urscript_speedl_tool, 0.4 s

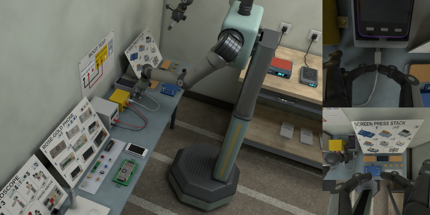R 151 1019 1877, -35 93 11, 29 0 96, 17, tips 0 -18 129, 23 103 129, 0 16 131, -23 102 129. L -12 1440 1683, -13 98 14, 40 -7 91, 1, tips 0 12 129, 23 -84 143, 0 -7 131, -23 -84 142. Base. Camera 1473, 6 68 73, 100 -9 0

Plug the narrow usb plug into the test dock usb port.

speedl(in_tool([0.000, 0.000, 0.000, 0.00, 0.00, 0.00]), a=5) # right
rq_move(222) # right
set_thumb([0.000, 0.000, 0.000]) # right
set_index([0.000, 0.000, 0.000]) # right
set_middle([0.000, 0.000, 0.000]) # right
set_ring([0.000, 0.000, 0.000]) # right
speedl(in_tool([0.019, -0.001, 0.001, -0.01, -0.02, 0.00]), a=5) # left
rq_move(255) # left
set_thumb([0.000, 0.000, 0.000]) # left
set_index([0.000, 0.000, 0.000]) # left
set_middle([0.000, 0.000, 0.000]) # left
set_ring([0.000, 0.000, 0.000]) # left
set_base([0.000, 0.000, 0.000])
